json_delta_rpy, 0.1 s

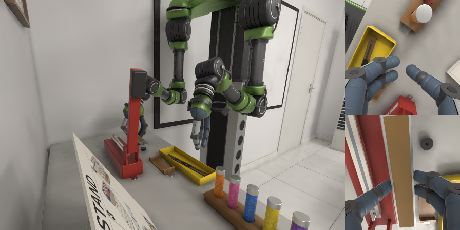R 447 -112 909, -1 0 -100, -99 17 1, 27, tips 0 -22 144, 12 22 146, -12 22 146. L 414 225 967, 0 0 -100, 94 34 0, 9, tips 0 13 145, 12 -12 146, -12 -13 146. Base. Camera 818 529 1176, -67 -71 -23, -73 68 2

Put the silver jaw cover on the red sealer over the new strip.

{"right": {"position": {"x": 13.9, "y": -4.0, "z": -0.6}, "grip": 0.10}}
